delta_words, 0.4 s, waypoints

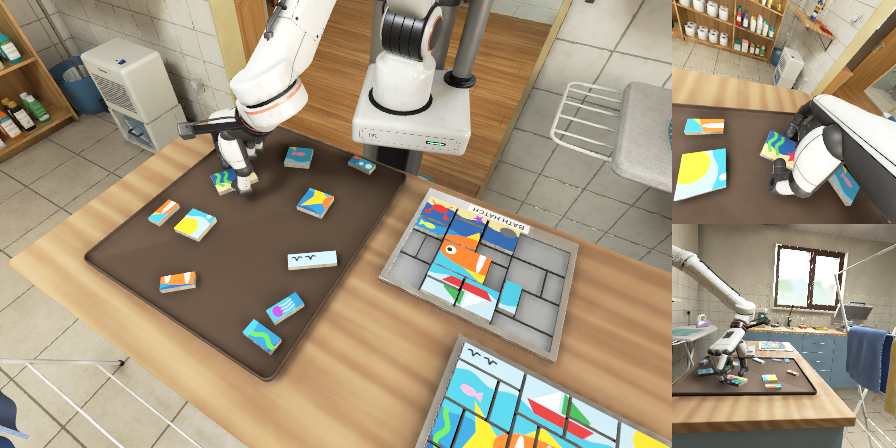R -211 515 533, -15 98 -8, -48 0 88, 26, tips 23 33 156, 24 100 156, 9 61 96, -14 57 86, -30 57 77. Base. Camera 526, 0 78 63, 100 0 0

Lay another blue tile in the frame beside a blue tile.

R right 3 up 18 near 1 tipaway 0 close 15t502516496i502485494m500501495r499501496l500501496
